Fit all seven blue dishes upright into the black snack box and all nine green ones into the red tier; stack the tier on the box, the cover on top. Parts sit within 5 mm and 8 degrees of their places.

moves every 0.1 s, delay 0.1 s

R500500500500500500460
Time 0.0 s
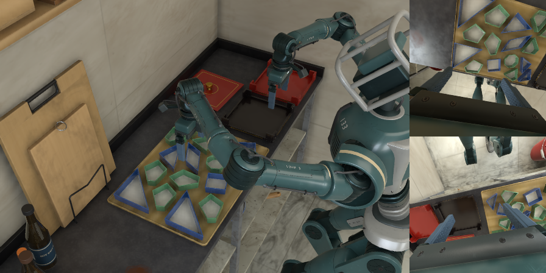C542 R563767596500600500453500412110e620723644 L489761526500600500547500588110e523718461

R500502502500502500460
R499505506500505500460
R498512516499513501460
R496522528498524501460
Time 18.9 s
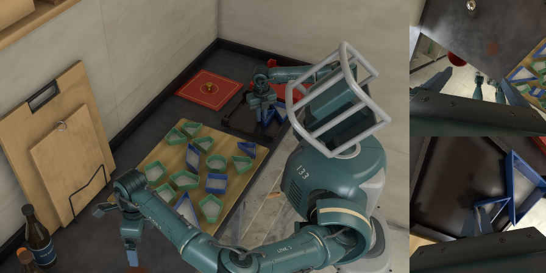C542 R556822633508600502595492529013e622752611 L458761436500600500511500599110e515718388

R496474495500501500500
R490475485500502500500
R482484470500504500500e489499505
R474492459500506500500e482499508
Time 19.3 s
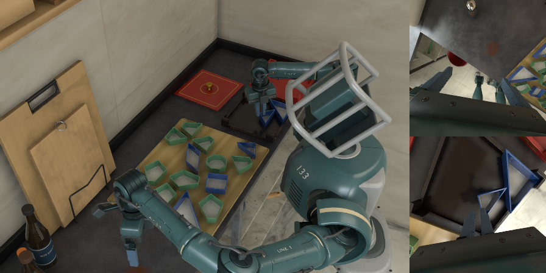C542 R553812629508600502596492527013e622752611 L458761436500600500511500599110e515718388

R469497452500507500500e473496511
R467500448500508500500e465492513
R466501447499508500500
R466500447499508500500
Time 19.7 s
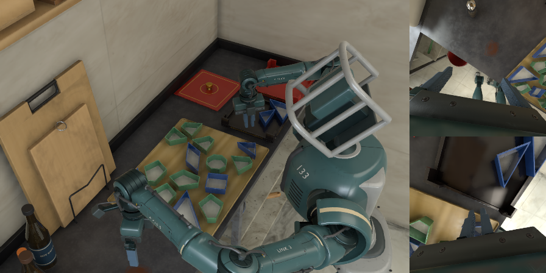C542 R538811605509600502598491515013e607748617 L458761436500600500511500599110e515718388

R467500447499508500500
R467501447499508500500
R466500447499508501500e440485499
R466500447500508501500e438484494
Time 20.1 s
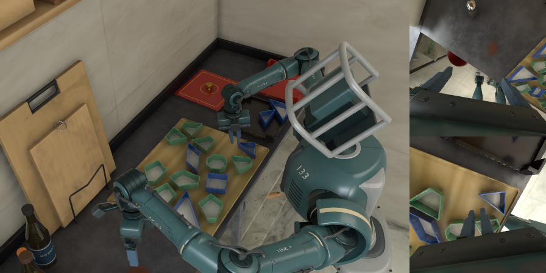C542 R526811585509600501599491505013e589744619 L458761436500600500511500599110e515718388

R467500447500508500500e438485489
R467500448499508500500e440489483
R466499448499508500500e441490477
R470501452499507500500
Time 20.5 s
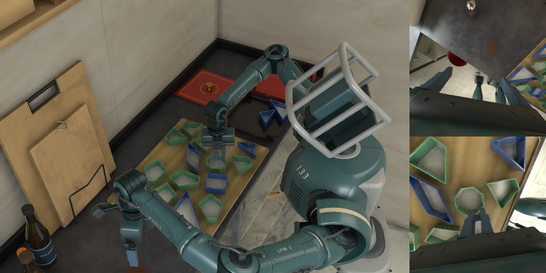C542 R511811562509600500599491493013e561738614 L458761436500600500511500599110e515718388

R474504459499506501500
R481507471499505501500
R490510485
R496508495
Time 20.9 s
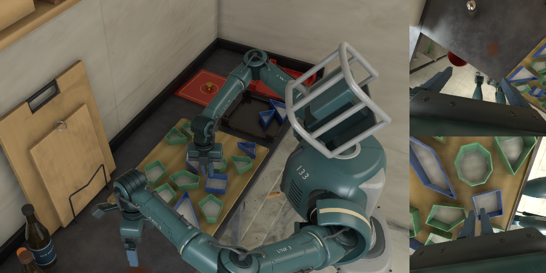C542 R501814546509600499598491485013e541737603 L458761436500600500511500599110e515718388

R499505499
hold
hold
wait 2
R501503501
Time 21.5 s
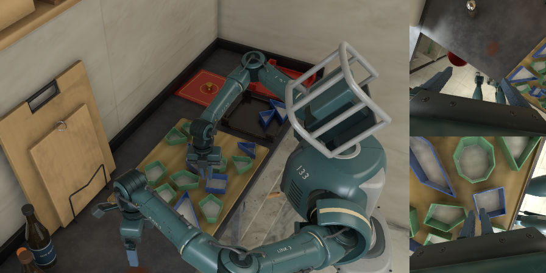C542 R501815546509600498598491485013e541738602 L458761436500600500511500599110e515718388

R501508502500500499500
R501515502
R500520501
R500517500
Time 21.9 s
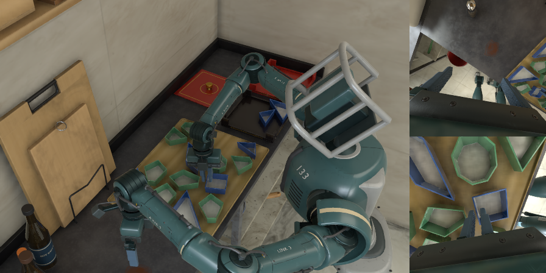C542 R502820547510600498598490485013e541740602 L458761436500600500511500599110e515718388

R500510499
R500504500
hold
hold
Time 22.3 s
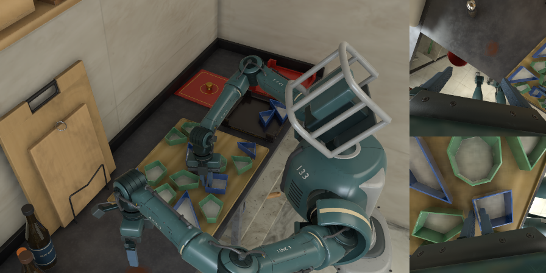C542 R501824547510600498598490485013e540742602 L458761436500600500511500599110e515718388

R500500500500500500487
hold
hold
hold
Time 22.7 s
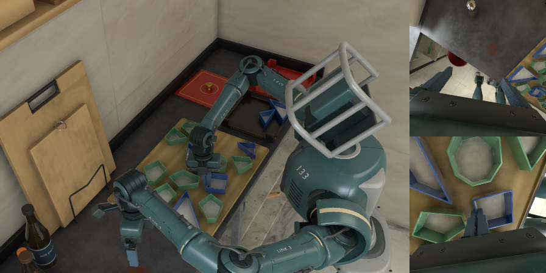C542 R501824547510600498598490485003e540742602 L458761436500600500511500599110e515718388

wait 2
R500495500
R500488500
R501477502500501500500
R504469507500502500500e511484507
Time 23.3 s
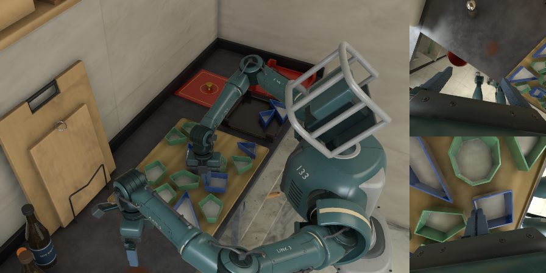C542 R501821547510600498598490485002e540741602 L458761436500600500511500599110e515718388

R510469520500505500500
R516475533500509500500
R522485544500513500500
R526494551500515499500
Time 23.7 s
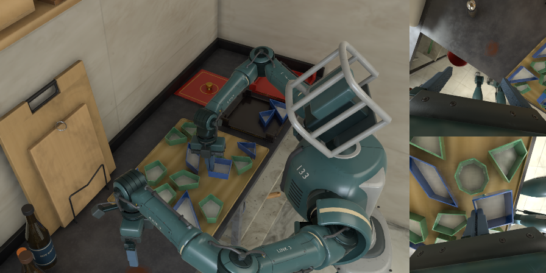C542 R505809555509600498597491477002e551736609 L458761436500600500511500599110e515718388

R528499554501516499500
R527500555501516500500
R528500555501516500500
R528500555500516499500
